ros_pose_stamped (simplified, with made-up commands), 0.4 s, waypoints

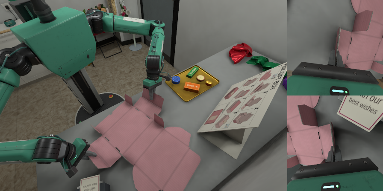R 587 -295 55, 18 35 -92, 3 -94 -35, 3. L 601 130 55, 16 -35 -92, -7 -94 34, 3. Base. Camera 933 -253 695, -46 44 -77, 77 63 -9
right_pose: {position: {x: 0.5874, y: -0.2948, z: 0.0549}, orientation: {x: -0.980, y: 0.001, z: -0.091, w: 0.178}}
right_gripper: {position: 0.0031}
left_pose: {position: {x: 0.6014, y: 0.1301, z: 0.0553}, orientation: {x: 0.981, y: -0.020, z: 0.085, w: 0.175}}
left_gripper: {position: 0.0028}
base: {forward: 0.0000, left: 0.0000, turn_left: 0.000}

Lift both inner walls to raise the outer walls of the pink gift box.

right_pose: {position: {x: 0.5876, y: -0.3015, z: 0.0530}, orientation: {x: -0.980, y: -0.003, z: -0.092, w: 0.177}}
right_gripper: {position: 0.0000}
left_pose: {position: {x: 0.6018, y: 0.1363, z: 0.0528}, orientation: {x: 0.981, y: -0.025, z: 0.085, w: 0.173}}
left_gripper: {position: 0.0000}
base: {forward: 0.0001, left: 0.0001, turn_left: 0.000}
